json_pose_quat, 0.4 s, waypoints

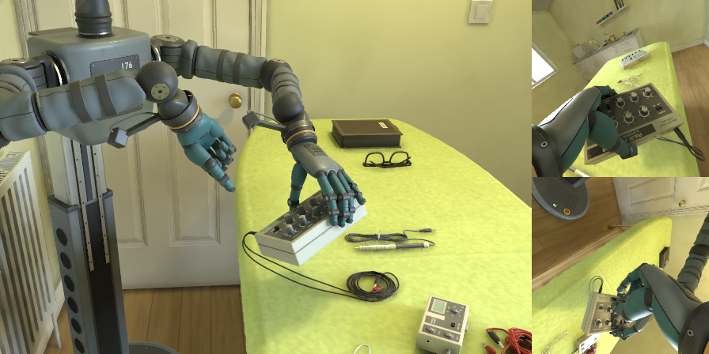R 494 -57 215, 65 23 -73, -67 62 -40, 10, tips 15 29 124, 15 64 125, 6 43 74, -10 40 66, -21 39 59. L 603 50 150, 20 -28 -94, -93 23 -27, 96, tips 15 7 123, 21 -110 120, 4 -110 122, -12 -113 117, -31 -124 85. Camera 1061 -657 610, -57 71 -42, 77 63 2
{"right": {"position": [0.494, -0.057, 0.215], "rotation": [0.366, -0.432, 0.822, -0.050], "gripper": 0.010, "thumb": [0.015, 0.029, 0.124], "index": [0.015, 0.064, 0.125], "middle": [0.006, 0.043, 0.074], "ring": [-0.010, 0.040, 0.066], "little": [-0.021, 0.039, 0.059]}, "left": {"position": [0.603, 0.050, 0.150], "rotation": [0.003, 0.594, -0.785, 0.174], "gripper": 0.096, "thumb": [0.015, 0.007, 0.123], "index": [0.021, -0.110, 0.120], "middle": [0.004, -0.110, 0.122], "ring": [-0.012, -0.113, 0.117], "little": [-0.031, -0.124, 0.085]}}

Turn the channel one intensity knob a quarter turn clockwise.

{"right": {"position": [0.497, -0.053, 0.214], "thumb": [0.015, 0.029, 0.125], "index": [0.014, 0.064, 0.125]}, "left": {"position": [0.607, 0.039, 0.165], "rotation": [-0.042, 0.478, -0.861, 0.167], "gripper": 0.087, "thumb": [0.017, -0.025, 0.124], "index": [0.021, -0.094, 0.124], "middle": [0.004, -0.097, 0.124], "ring": [-0.013, -0.113, 0.117]}}
